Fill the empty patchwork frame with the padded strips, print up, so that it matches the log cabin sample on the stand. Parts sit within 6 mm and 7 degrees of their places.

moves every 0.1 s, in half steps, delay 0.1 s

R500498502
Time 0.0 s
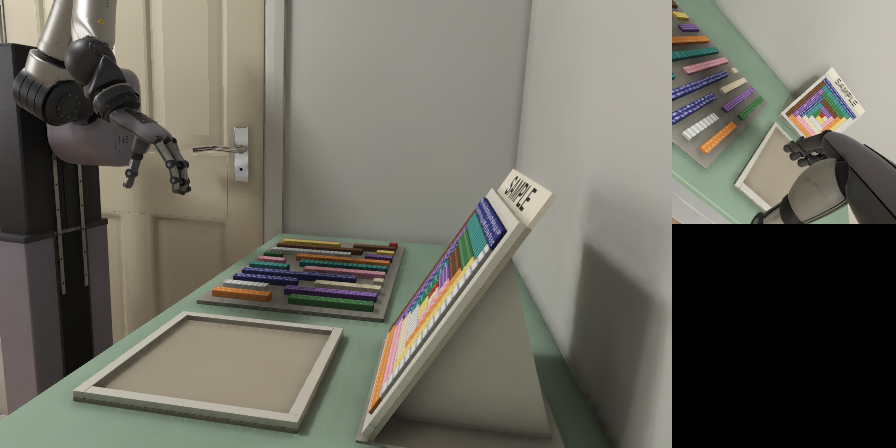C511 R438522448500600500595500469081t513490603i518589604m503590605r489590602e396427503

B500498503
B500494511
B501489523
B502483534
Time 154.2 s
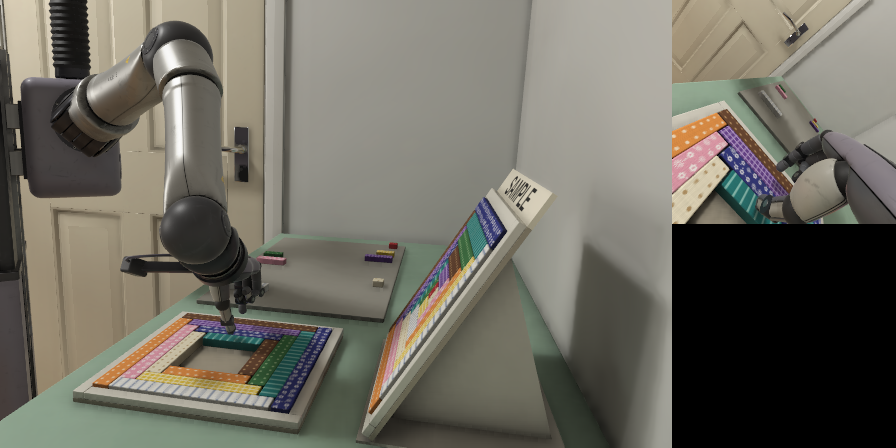C511 R474561419505597524521475595018t512518605i513561606m505536562r492534555e451475437

R484494631482502504500e511426593
R484496631482502504500e505432592
R482496634482500504500e499436593
R482498634484500504500
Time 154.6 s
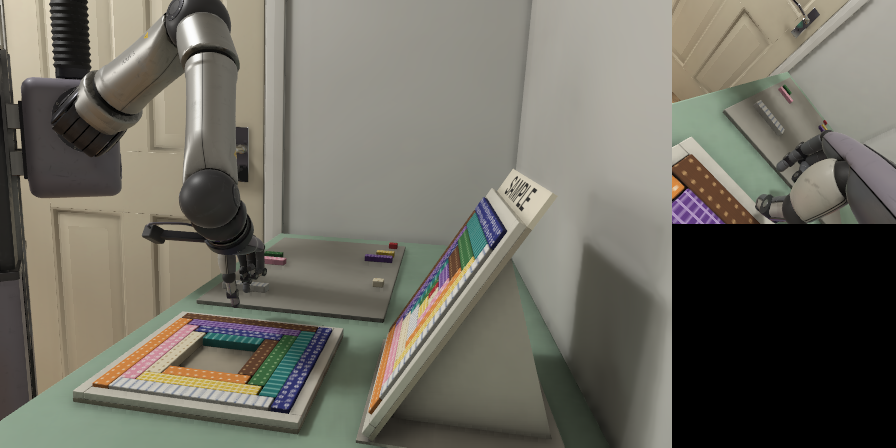C511 R472560439503599515523485596018t512518605i513561606m505536562r492534555e454462453

R484498631484502504500
R485500621484502504500
R485502607486502504500
R488506585490500501500
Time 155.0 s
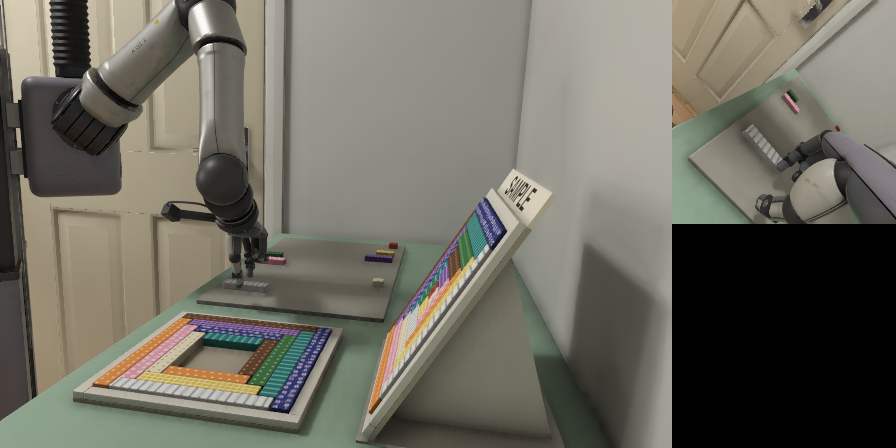C511 R470560460501600505524495597018t512518605i513561606m505536562r492534555e453453468

R490508560492500501500
R495506533
hold
hold
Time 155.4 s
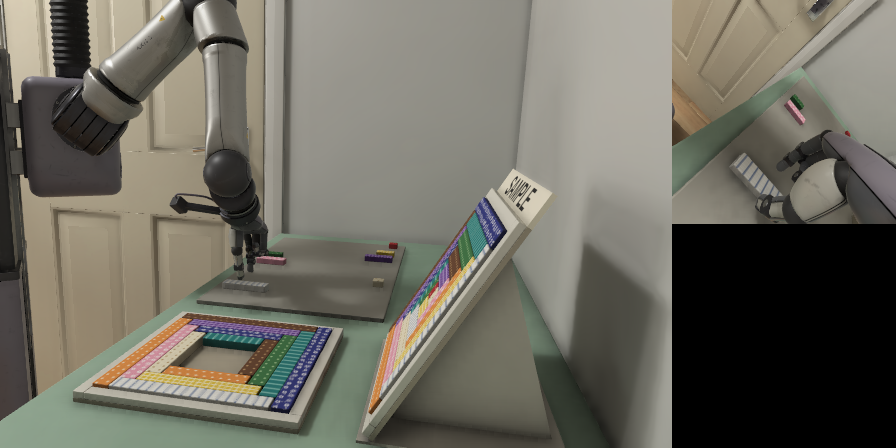C511 R468561471500600500524500597018t512518605i513561606m505536562r492534555e452451476

hold
R498498502
hold
R498506502
R498520500
R498530500
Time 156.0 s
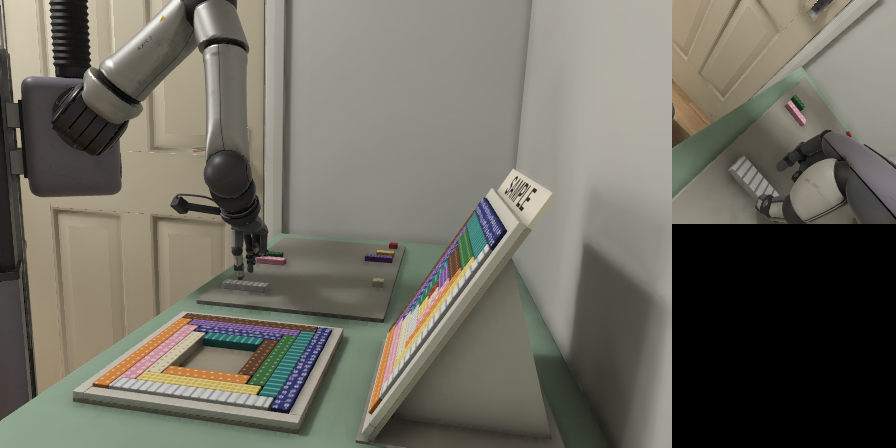C511 R468562472500600500524500597018t512518605i513561606m505536562r492534555e452451476

R498530500
R498522500t500506500i500494500e511516480
R500514500
Ri500494500
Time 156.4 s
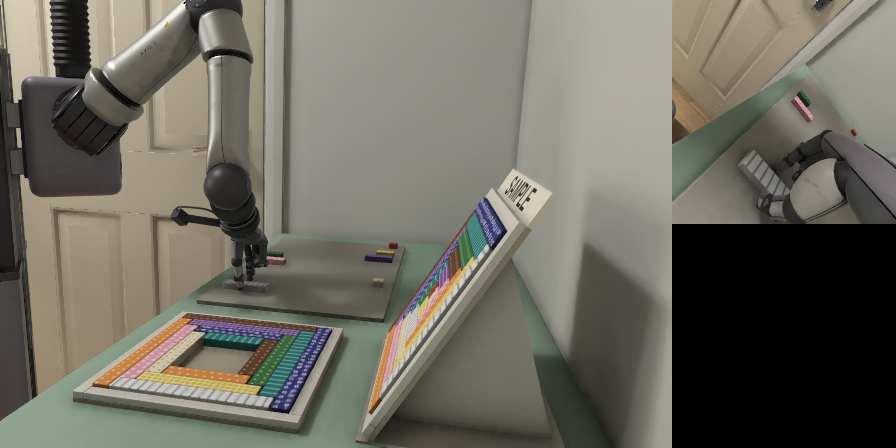C511 R468566472500600500524500597015t513520605i513558606m505536562r492534555e454454474

R498504502t500505500i500493500
Rt500504500i500494500
Rt500503500
R498492500t500504499i501494498
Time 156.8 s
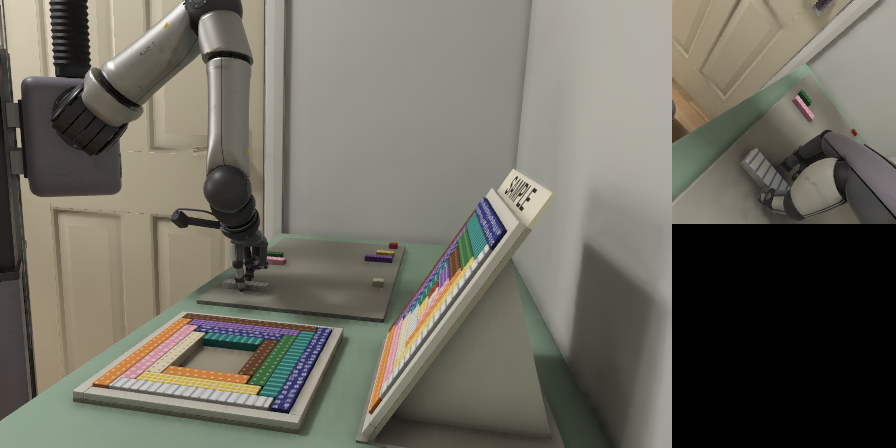C511 R468567472500600500524500597008t513524605i513553606m505536562r492534555e455454473

R498478498500502500500t501509497i502490496m500500498r500500498
R498464488500508500500t501510497m500500497
R500460470502520502500t501512497i501490497r500500498
R499466450502532502500t501511498i501491498m500500497r500500498
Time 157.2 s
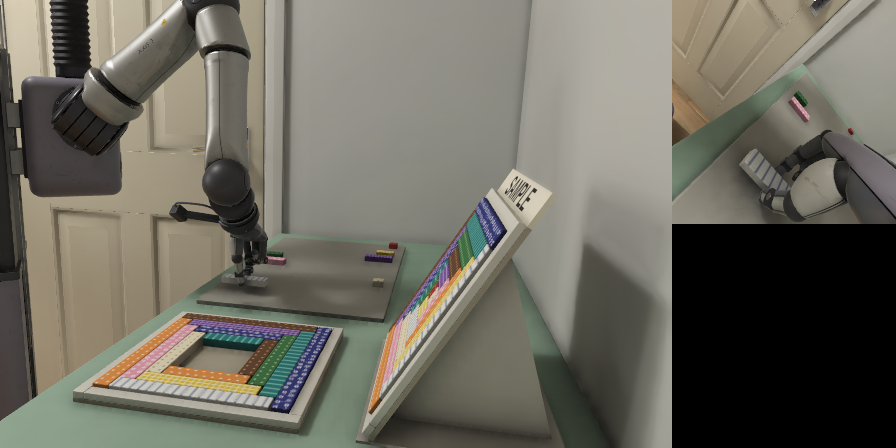C511 R468563471500600500526500596007t513524605i513552605m505537560r492534553e453453474

R501476435502542502500r500500498
R500486427502546502500t501510497i502490497m500500497r500500498
R501492423505548503500
R499496423505550503500m500500497r500500498
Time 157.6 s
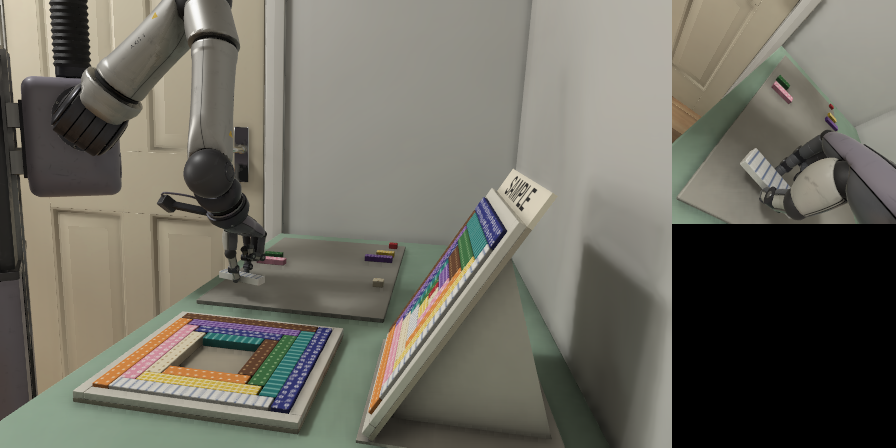C511 R468560460499600502548499588007t513525605i513552606m505537557r492534551e451451470

R501498423503550504500e493510452
R499500423502550502500e494510454
R499500423502550502500m500501498r500501498e494510458
R499500423502550502500e497512462
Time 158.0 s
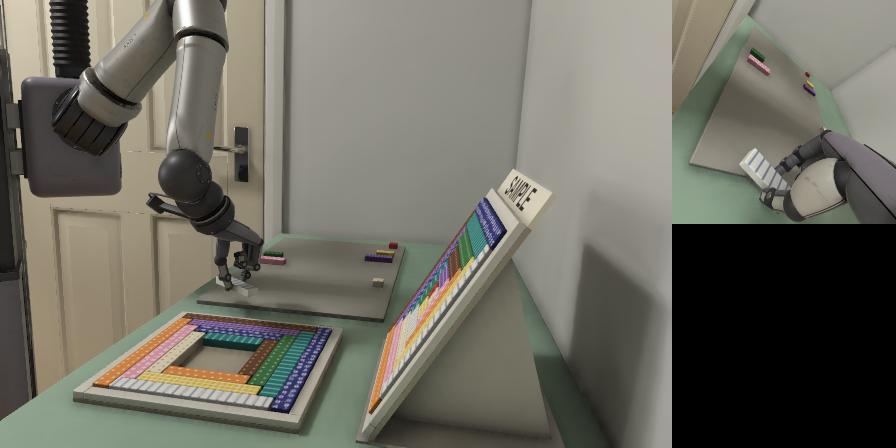C511 R468560448498600505570498571007t513525605i514552606m505537554r492534549e450452463

R501498423502550502500e497512464
R501498423502550502500e497512466
R499498421502550502500r499501499e497514466
R499500423503550504500e496514468
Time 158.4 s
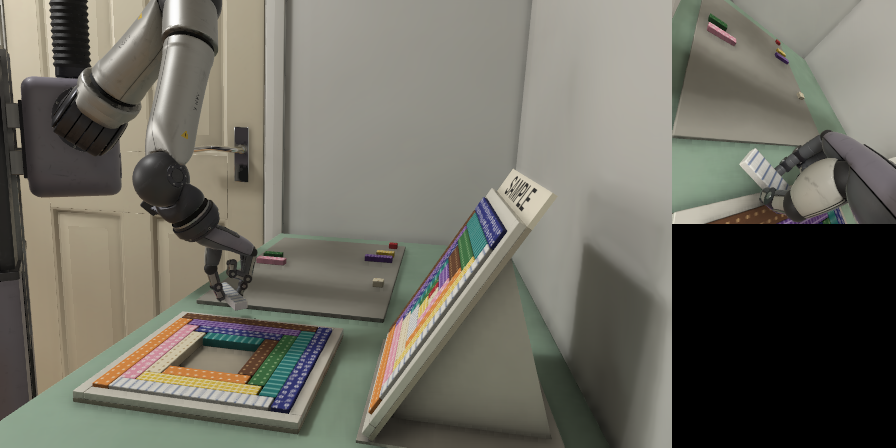C511 R468559435499600507588497548008t513525605i514552606m505538553r492535548e450454457

R499500421503550504500
R499500423503550504500
R501498423502548502500
R501498423502550502500
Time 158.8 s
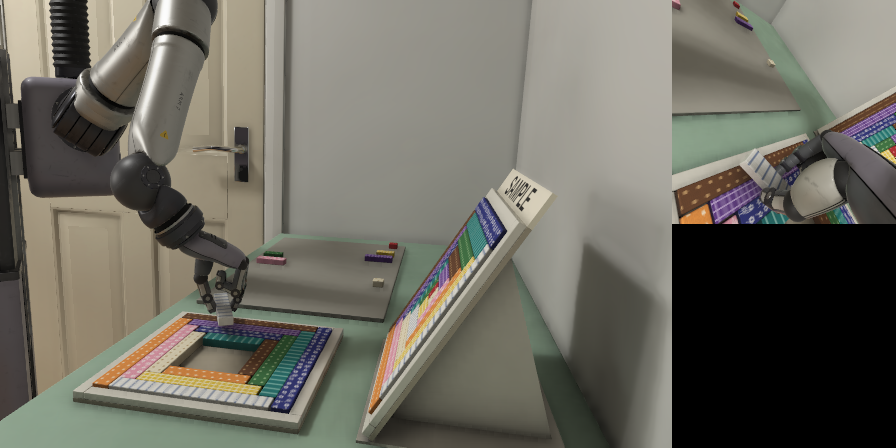C511 R468560423499600509597498525008t513525605i514552606m505538553r491536547e449456452

R499500423502550502500
R500502427502548502500
R498504432502544502500
R500506443502536502500
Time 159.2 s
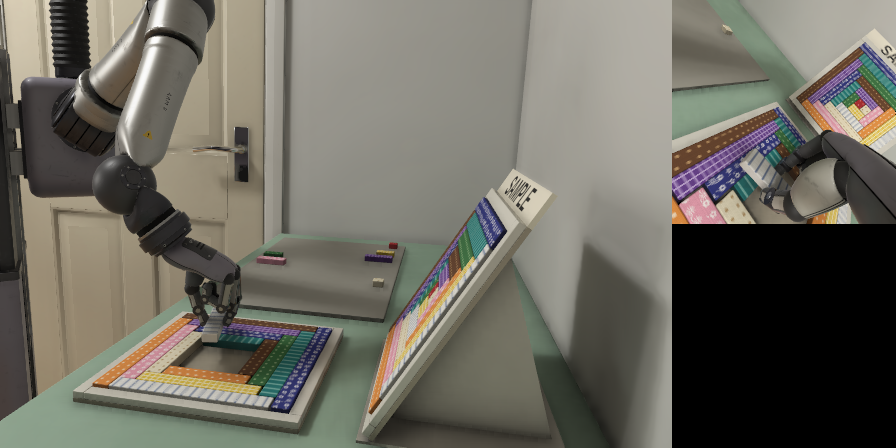C511 R468560409501599511600499494008t513525605i514552606m505538553r491536547e449458448

R500508458500526502500
R500510474500518500500
hold
hold
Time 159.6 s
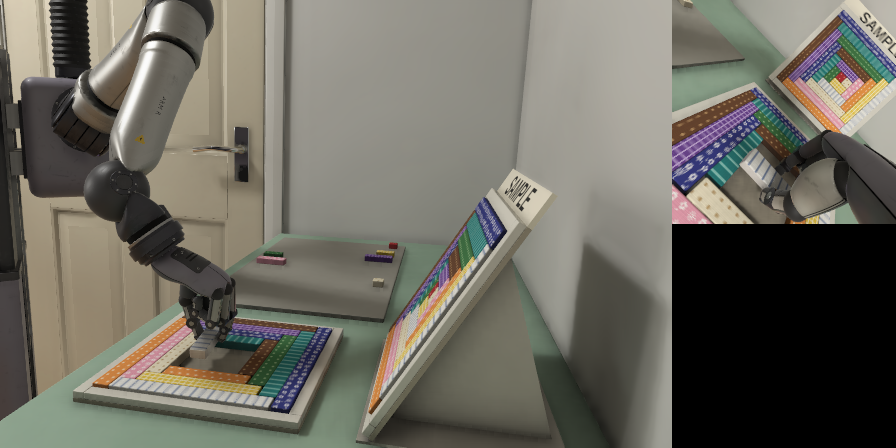C511 R469561403502599512598500480008t513525605i514552606m505538553r491536547e449461446

hold
hold
R500506502
R500512500500502500500
R499516496
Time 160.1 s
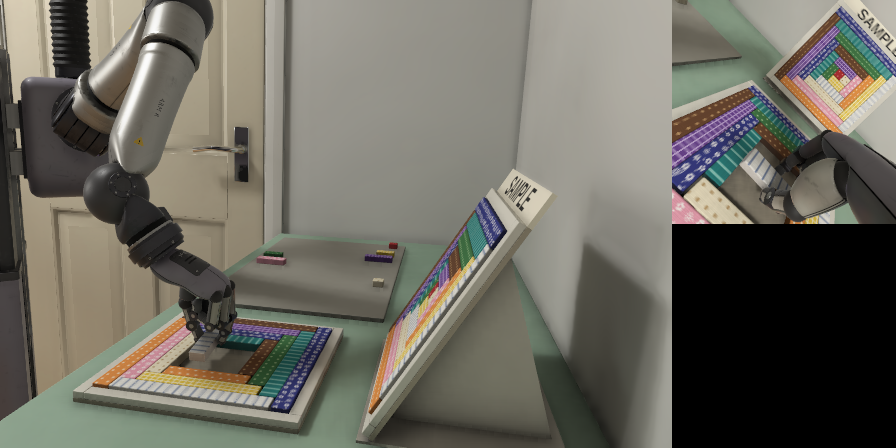C511 R469562402503599512598500478008t513525605i514552606m505538553r491536547e449462445

R499514492498502500500
R499514494492500501500
R500514498486500504500
R501514504482500504500
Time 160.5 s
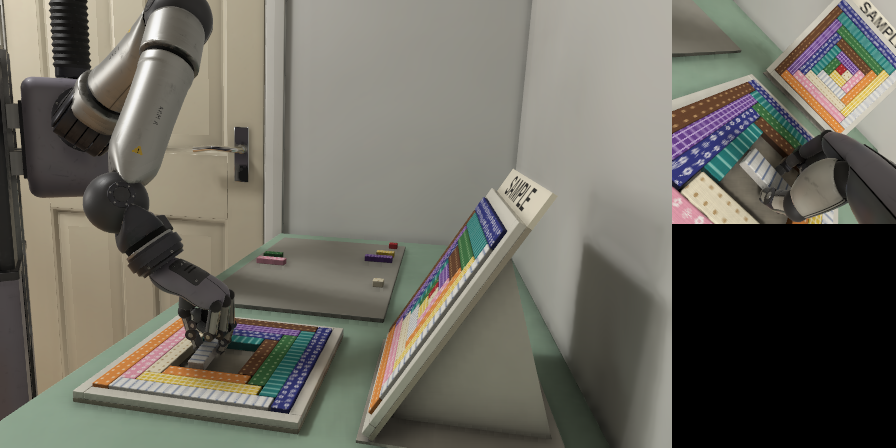C511 R469565401503599511597500477008t513525605i514552606m505538553r491536547e449463443

R501512504480500505500t502508498i501493498
R498508502487500506500t500503499i500497499e503496508
R498502502493500511500t500499500i500501500
R502496502501500522500t500498500i500502500
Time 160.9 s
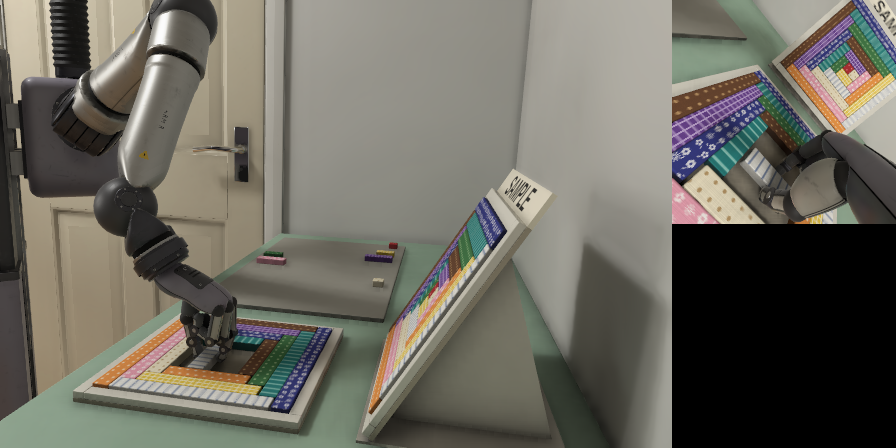C511 R469567401500600502597500477008t513525605i514552606m505538553r491536547e450463445

R506490501504500532500t500497500i500503500
R502488500507500537500t500496500i500504500
R496488501507500537500t500494500i500507500m500499504r500499504
R480492505504500528500t499496500i499505500m500499506
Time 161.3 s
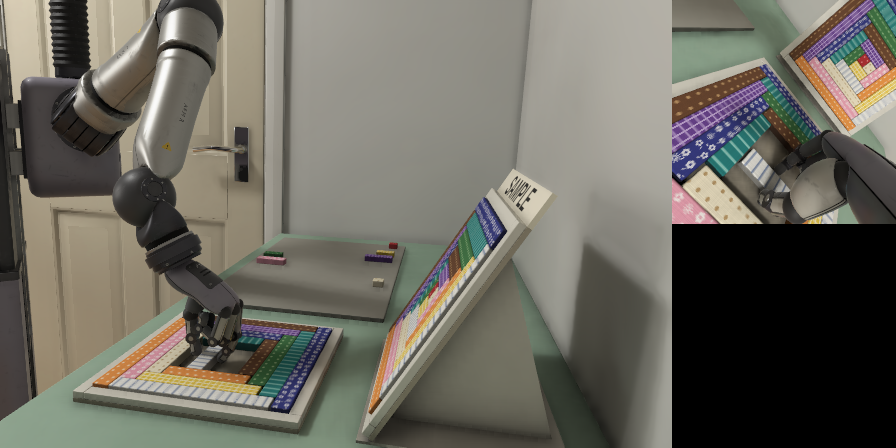C511 R469566401485599503596515478013t513521605i513556606m505538553r491536547e453463449

R467496509m500499506r500499504
R463498509m500500505r501499504
R467498507500500502500m500500504r501499504
R477500505m500500502
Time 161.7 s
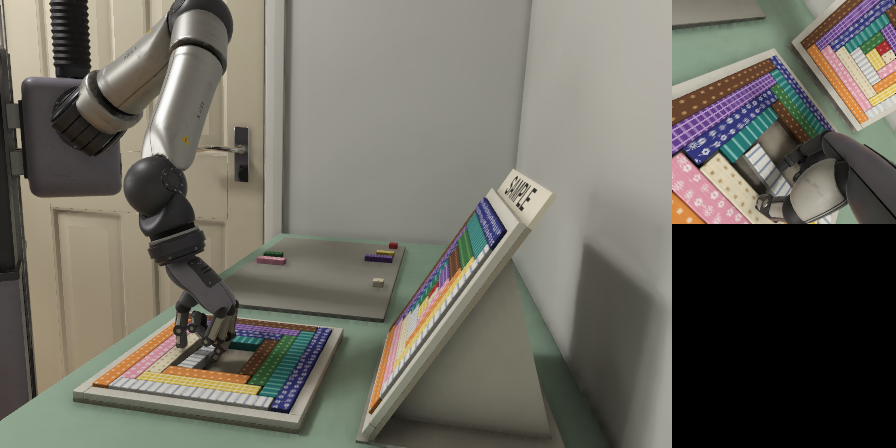C511 R464566402473596505594527478019t512517605i513561606m505536560r491535552e454463452

Rm500500501r500500502
R492502503r500500501
Ri500499499
Rm500500501
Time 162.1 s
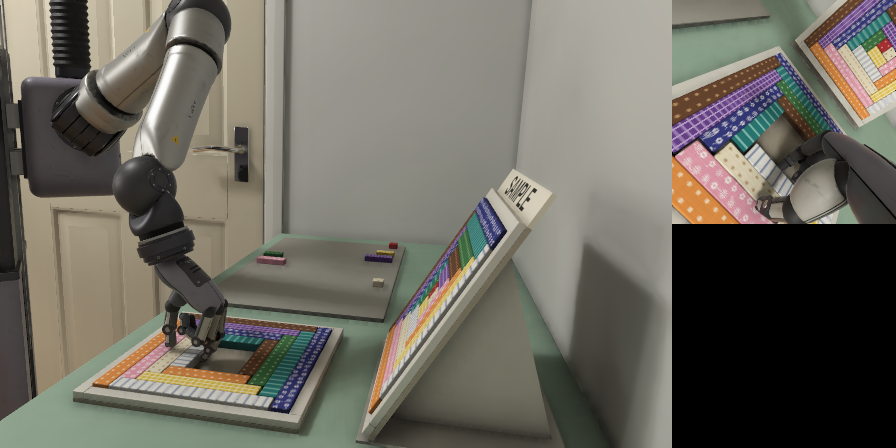C511 R462566402473596505594527478019t512517605i512562606m505536562r492534555e454463452

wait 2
Ri500498500
R502498502i500497500
R510498501
R514492498
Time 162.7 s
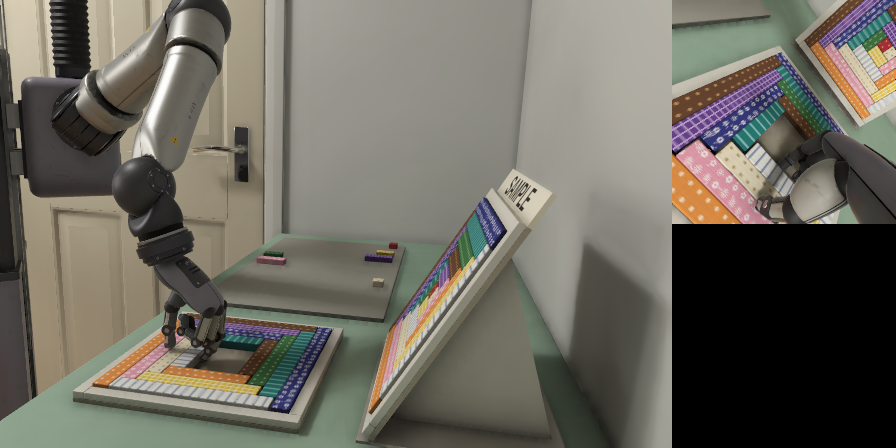C511 R462566402473596505594528478019t512517605i512562605m505536563r492534555e454463452

R510482499e497492506
R508470513500496500500i501500500
R511464537502486498500i500501500
R515468565503474495500
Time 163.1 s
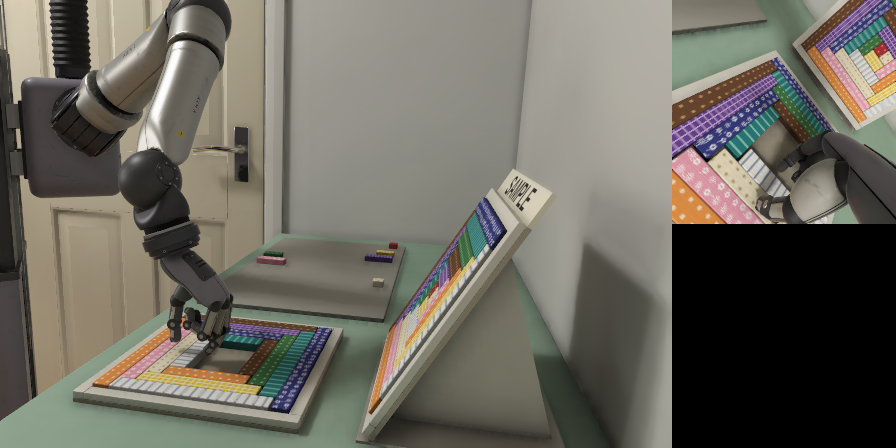C511 R463564402473596505594528479018t512517605i513560605m505536563r492534555e454462453

R521476590503464494500
R523486606505458493500
R524492614505454493500
R523496618507454493500e485468536
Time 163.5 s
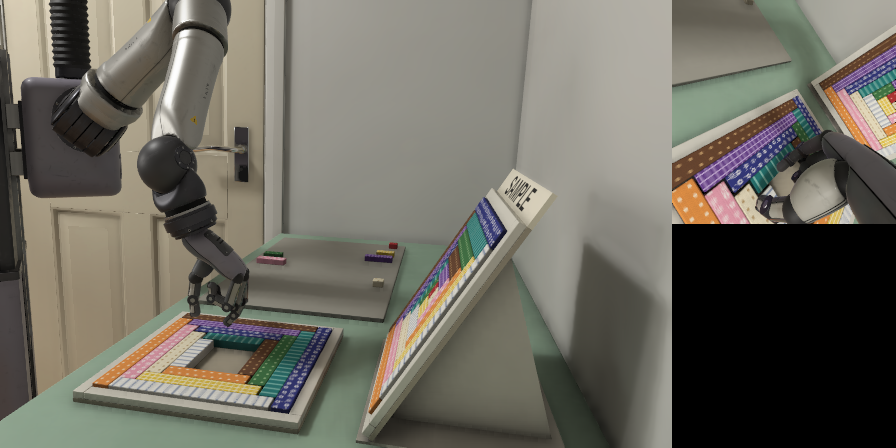C511 R467560417475597502597525499019t512517605i513561605m505536563r492534555e453456460

R521498620507452491500
R517498621507452491500
R515498619505452491500
R515498619505454493500
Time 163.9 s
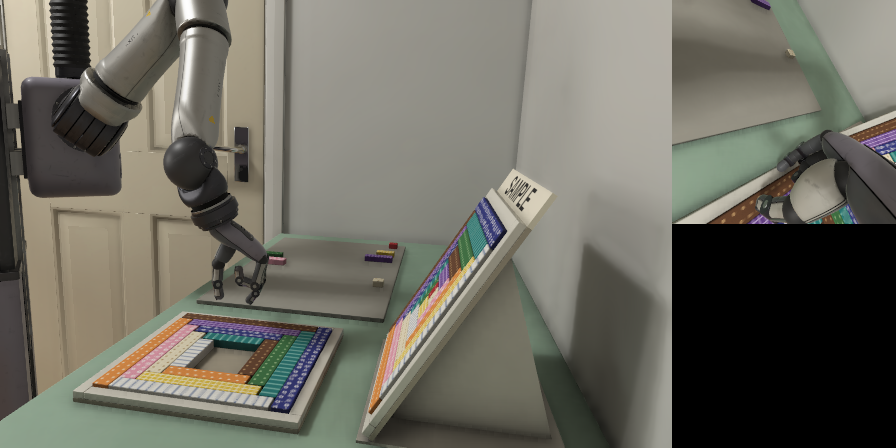C511 R471559436480598499595520526019t512517605i513561605m505536563r492534555e450451466

R513498619505454493500
R511498622507454493500
R509498622507452491500
R507498620507452491500e490488530
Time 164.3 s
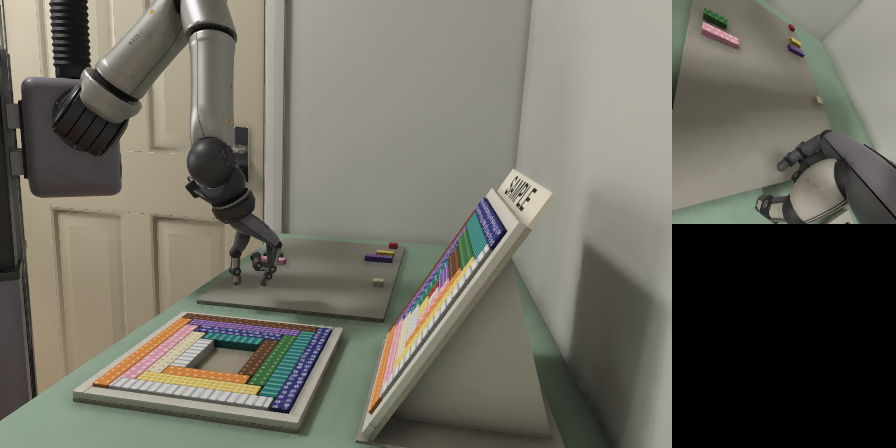C511 R473559455484599497585515550019t512517605i513561605m505536563r492534555e448448473

R505498621507454491500e490490530
R503498621507454493500e492492531
R501498621505454493500e493494535
R501498621505452493500
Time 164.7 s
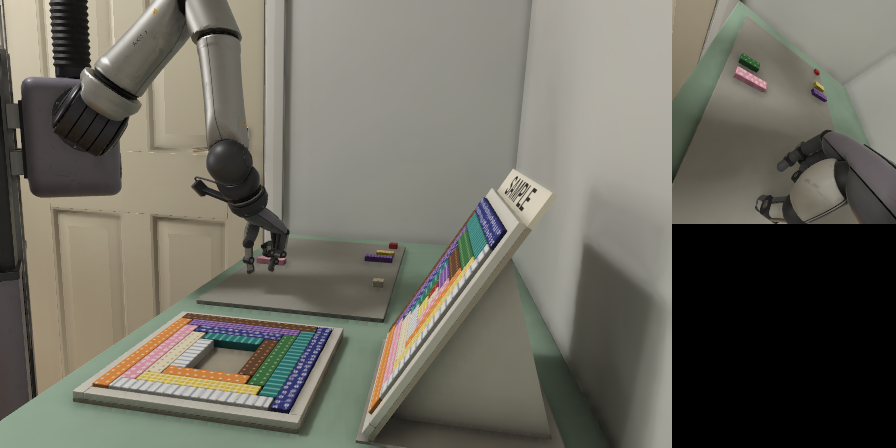C511 R475559475490599496569510571019t512517605i513561605m505536563r492534555e447446479

R499498621507452491500
R497498624507452491500
R495500624507454491500
R492500618505456493500
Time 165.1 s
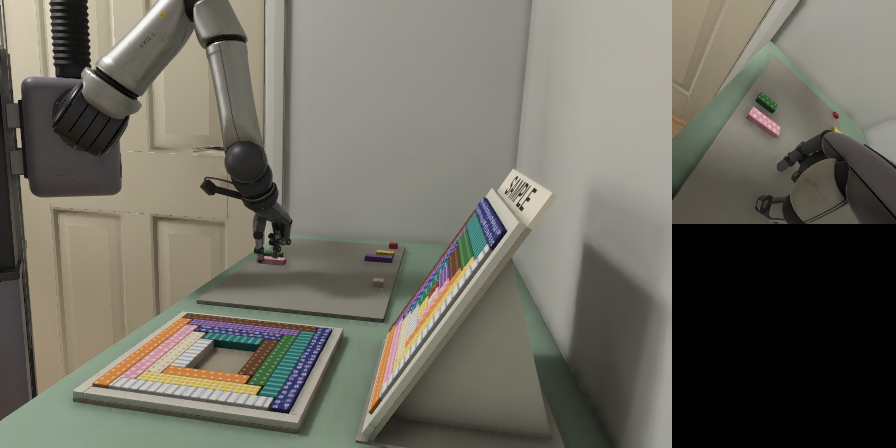C511 R475559495495600497548505588019t512517605i513561605m505536563r492534555e446446486

R491502608505460493500
R492504590505466493500
R493508568505474495500
R494508543504482497500
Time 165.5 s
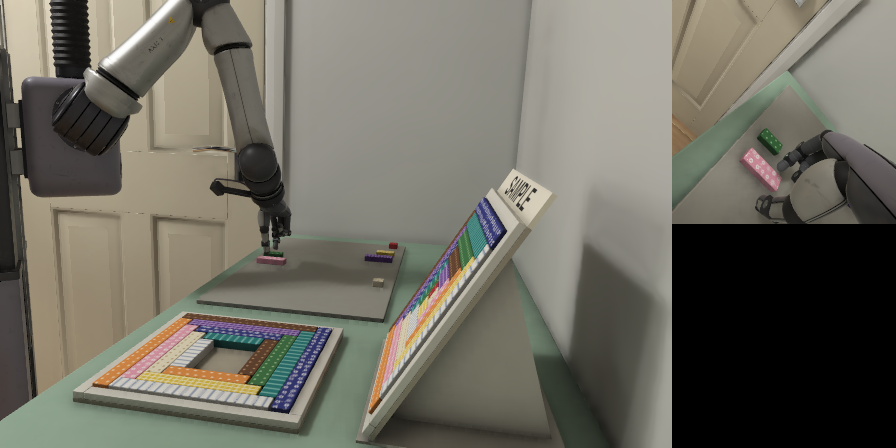C511 R474560512499600499528501596019t512517605i513561605m505536563r492534555e446447493

R495504525
hold
hold
hold
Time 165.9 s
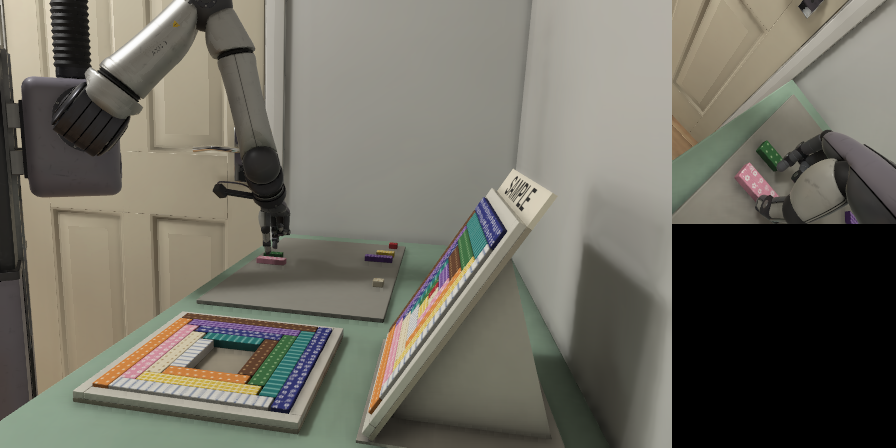C511 R474561516500600500522500598019t512517605i513561605m505536563r492534555e446448495

hold
hold
hold
R500498498
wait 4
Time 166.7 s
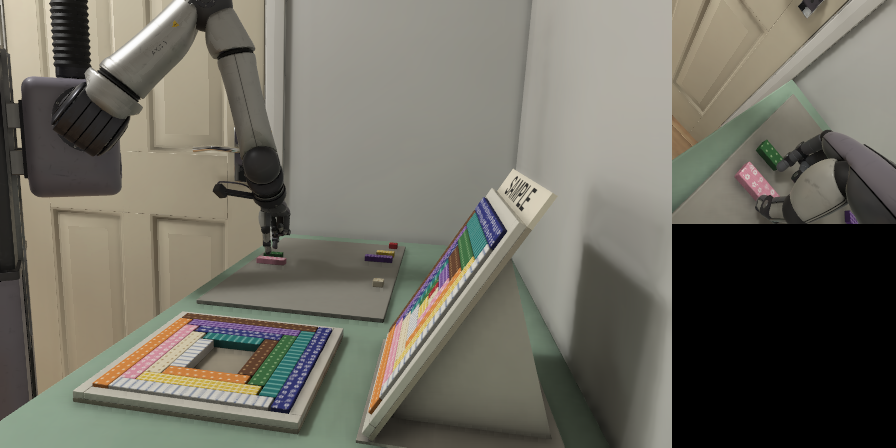C511 R474561515500600500522500598019t512517605i513561605m505536563r492534555e447448495

R498514500500502500500
R498528498500504500500
R498534498
R498528500t500505500i500496500
R498518502
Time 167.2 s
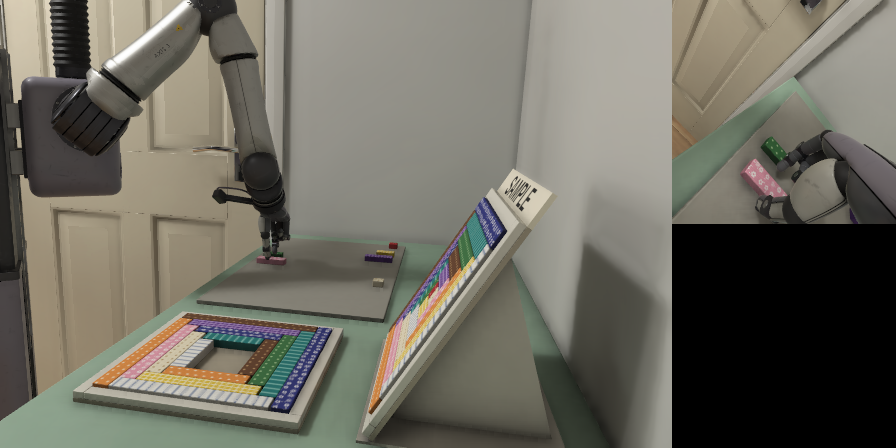C511 R474564515500600500523500597019t512517605i513561605m505536563r492534555e449450495

R498512502t500505500i500495500
Rt500505500i500495500
Rt500504500i500495500
Rt500505500i500495500
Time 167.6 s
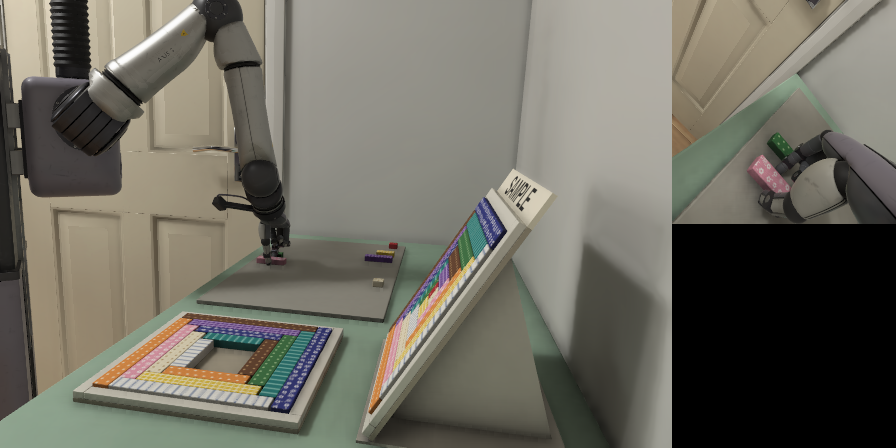C511 R474567515500600500524500597011t512523605i513556605m505536563r492534555e451453495

R498498500t500506500i500495500
R498484500t501504499i501497499
R497468494t501508497i501493497m500500498r500500498
R497458466500500498500t501509497i501491497m500500497
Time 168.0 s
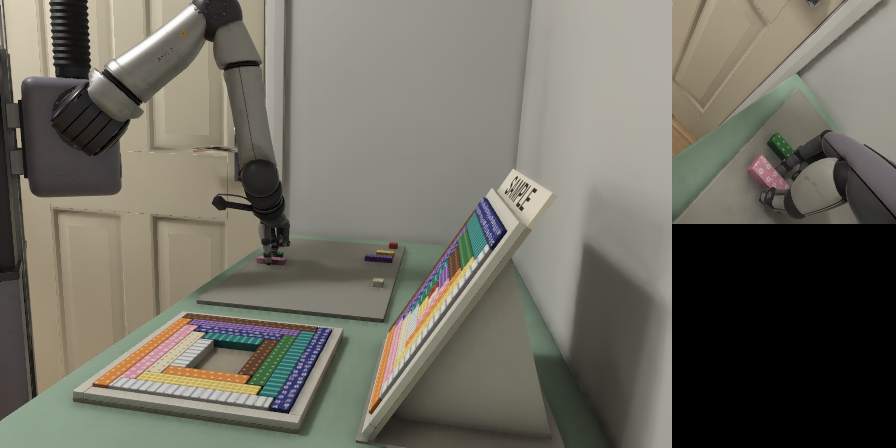C511 R474567515500600500524500597008t512525605i513554606m505536563r492534555e451452495

R498458430t500510497i501490497r500500498
R497470395499500496500t501509498m500500497r500500498
R498484373m500500497r500500498
R497494361497500496500i501491498r500500498
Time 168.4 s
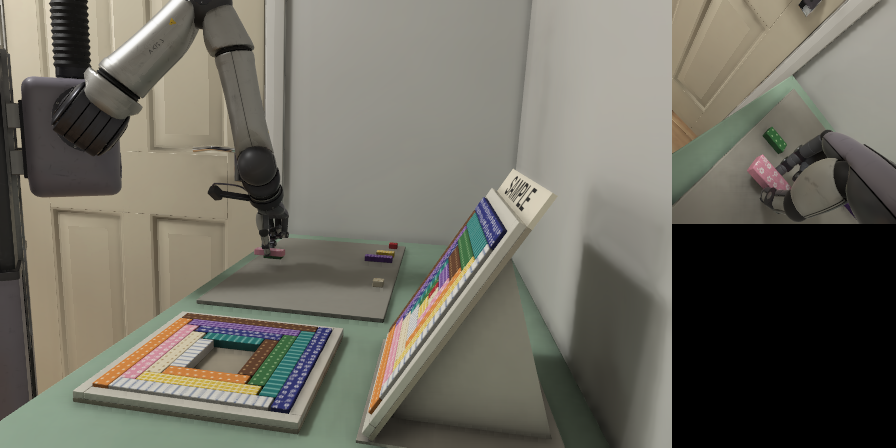C511 R474560506501600500524500597007t512525604i513553605m506536560r492534553e447447490

R496498357497500496500m500500497r500500498
R496498355
R498498355497498496500m500500497r500500498e516518429
R495500353497498496500
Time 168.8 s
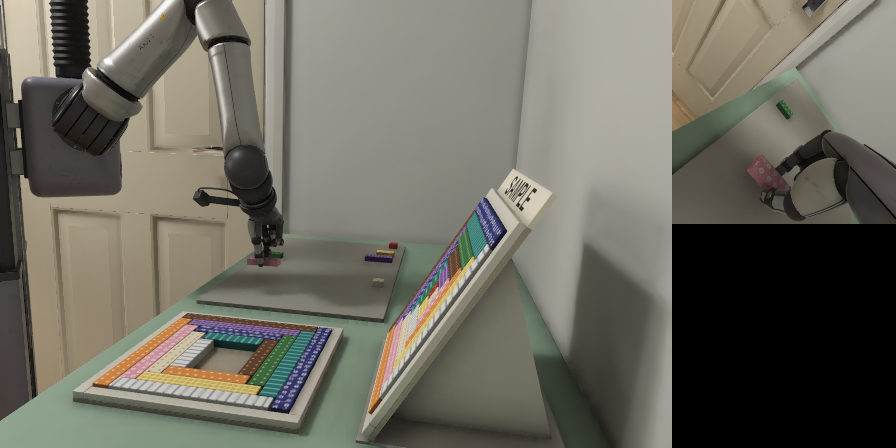C511 R474559483504600500524499597007t513525605i513553606m506537556r492534550e449448480

R495500353497498496500m500500498r500500498
R495500353497500496500
R496500355497500496500
R498500355497500496500m500501499r500501499e509538424
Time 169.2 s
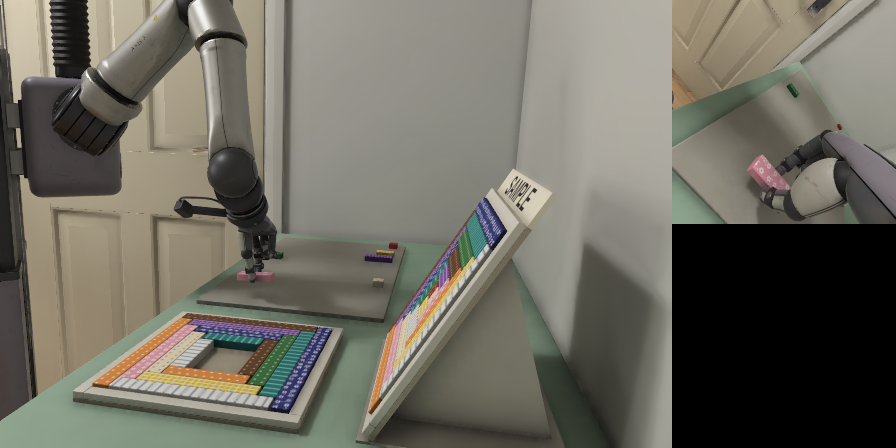C511 R474559459506600499523499597007t513525605i513553606m506537554r492534548e452452468

R498500355497498496500e505542421
R496500355497498496500
R495500353497500496500
R495500353497500496500r499501499
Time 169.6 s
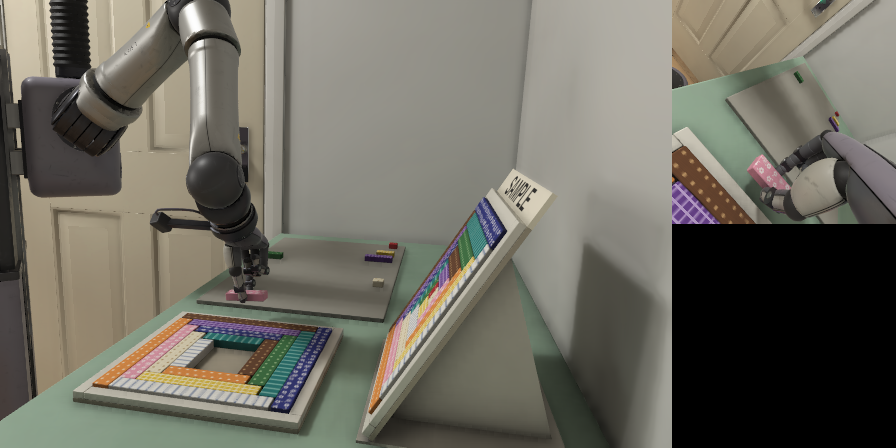C511 R474560435508600499522499598007t513525605i513553606m506538553r492535547e453459455

R496500357497500496500
R497502367497500496500e482562418
R498504383497498496500
R498510411
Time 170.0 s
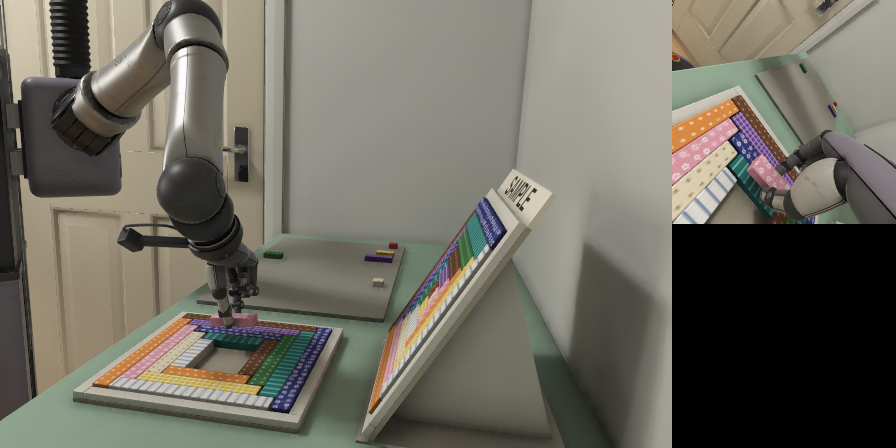C511 R473560411510599498522500598007t513525605i513553606m506538553r491536547e452468442

R498514440
R498512468
hold
hold
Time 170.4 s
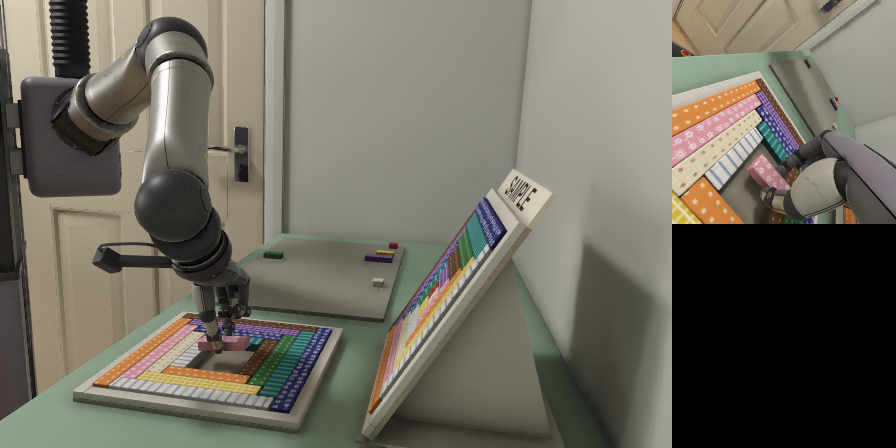C511 R473562399511599498521500598007t513525605i513553606m506538553r491536546e449476434

R500498500
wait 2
R500504502
R500510502500500498500
R496512503
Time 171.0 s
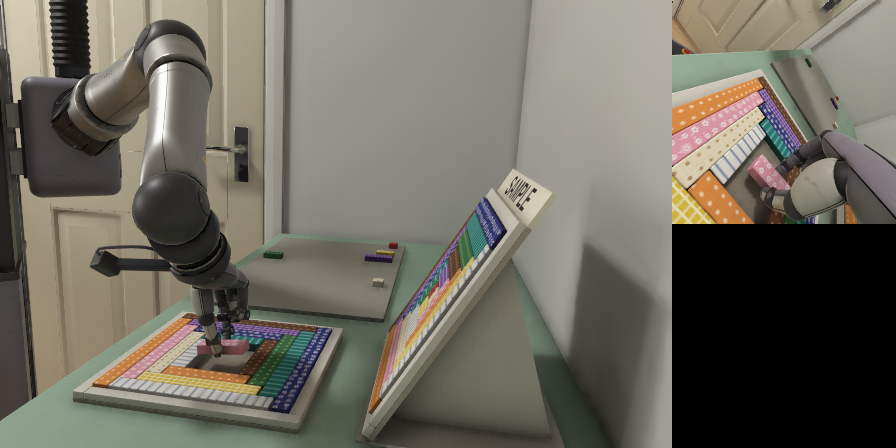C511 R473562398512599497521500598007t513525605i513553606m506538553r491536546e449477433

R492512503500500500500
R493514505501500506500
R496516503502500514500
R500516502503500518500
